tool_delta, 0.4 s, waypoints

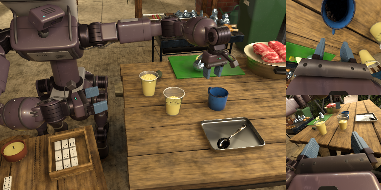R -170 558 782, 90 -1 43, 43 0 -90, 94. L 292 553 951, -2 100 1, -94 -1 -35, 45. Camera 684, -1 57 82, 100 1 0

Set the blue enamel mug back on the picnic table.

R500500500500500500501 L500501455500500500500
